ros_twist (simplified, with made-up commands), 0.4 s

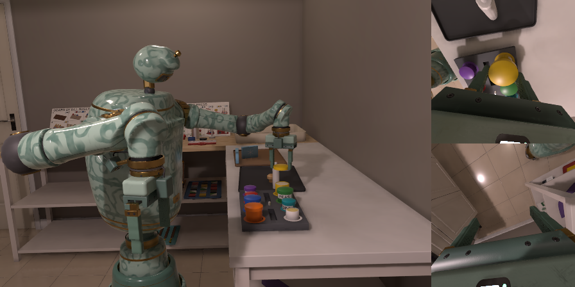R 341 -564 192, 1 0 -100, -1 100 -1, 110. L 508 209 135, -1 1 -100, 98 -18 -1, 58. Base. Camera 655 -1161 490, -28 94 -19, 96 28 -4

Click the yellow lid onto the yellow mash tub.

right_twist: {linear: {x: 0.000, y: 0.000, z: 0.000}, angular: {x: 0.00, y: 0.00, z: 0.00}}
right_gripper: {position: 0.110}
left_twist: {linear: {x: 0.007, y: -0.028, z: -0.083}, angular: {x: 0.00, y: 0.00, z: 0.00}}
left_gripper: {position: 0.048}
cmd_vel: {linear: {x: 0.000, y: 0.000}, angular: {z: 0.000}}
